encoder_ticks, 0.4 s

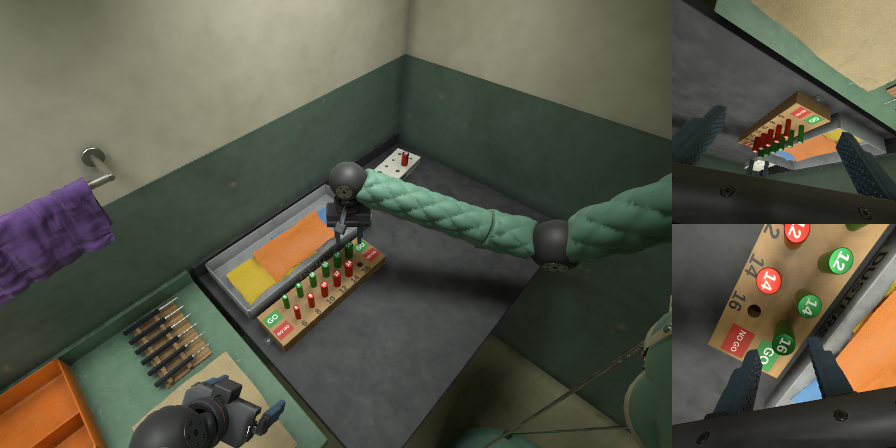R joints 24 8 -31 91 20 -107 78, 741 -36 110, 0 0 -100, 71 71 0, 46. L joints 50 80 -86 117 92 -32 -42, 568 395 186, 23 -53 -82, 92 40 0, 110. Torso joints 938. Base. Camera 291 411 854, 51 -45 -73, -70 -71 -4
2321,2136,1691,3082,2271,834,2937,46,2618,2962,1068,3381,3089,1684,1571,110,938,0,0,2048

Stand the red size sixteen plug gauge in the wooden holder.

2331,2174,1713,3081,2302,836,2910,46,2618,2962,1068,3382,3088,1683,1573,110,938,0,0,2048
